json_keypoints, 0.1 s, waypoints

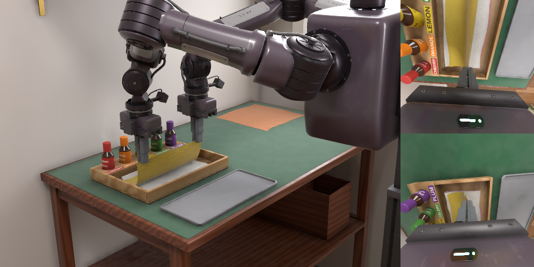R 525 29 91, 1 0 -100, -100 1 -1, 2. L 531 234 91, 0 0 -100, -100 2 0, 2. Base. Camera -445 1079 598, 64 -70 -33, -74 -67 -3
{"right": {"points": [524.2, 28.8, 211.4, 536.1, 29.1, 91.5, 514.2, 29.3, 91.3]}, "left": {"points": [530.7, 233.9, 211.2, 519.6, 233.9, 91.3, 541.5, 233.5, 91.2]}, "base": [0.0, 0.0, 0.000]}

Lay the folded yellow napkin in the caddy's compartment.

{"right": {"points": [511.0, 30.7, 191.4, 521.0, 29.7, 71.4, 501.0, 30.1, 71.4]}, "left": {"points": [516.5, 234.4, 191.2, 506.4, 234.8, 71.2, 526.5, 234.2, 71.2]}, "base": [0.0, -0.1, 0.001]}
